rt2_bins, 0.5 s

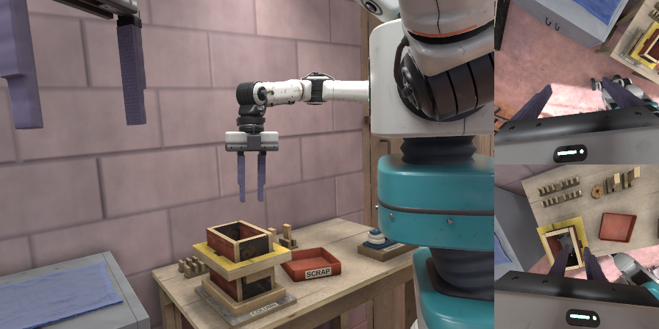R 441 -98 245, 5 3 -100, -85 -52 -6, 35. L 416 405 451, 0 0 -100, 0 -100 0, 128. Base. Camera 127 675 431, 38 -92 -12, -92 -38 -6

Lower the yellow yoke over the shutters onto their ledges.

0 148 134 115 126 131 55 184 128 128 128 128 128 128 0 128 128 128
